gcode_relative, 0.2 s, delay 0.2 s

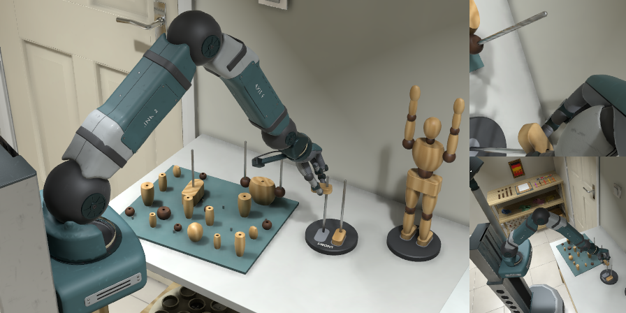R 683 32 148, 24 -36 -90, 83 56 0, 12, tips 16 27 124, 15 62 125, 7 45 65. Camera -395 -1052 1194, 51 67 -54, 80 -60 0

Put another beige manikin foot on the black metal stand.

G91 G1 X0.1 Y0.1 Z-33.9 A0.0 B0.0 C0.0 S0.0
